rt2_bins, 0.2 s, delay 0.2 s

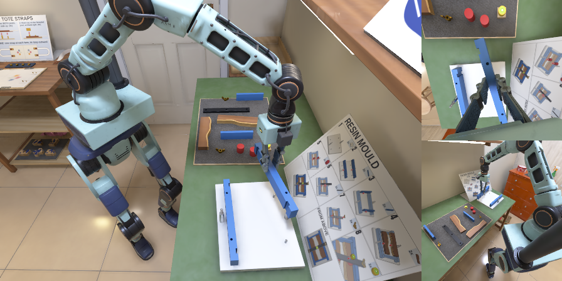R 587 217 155, 1 0 -100, 59 81 1, 20. Base. Camera 765 -234 709, -49 52 -70, 76 65 -4

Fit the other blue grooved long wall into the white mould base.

0 144 116 106 128 128 115 236 128 128 128
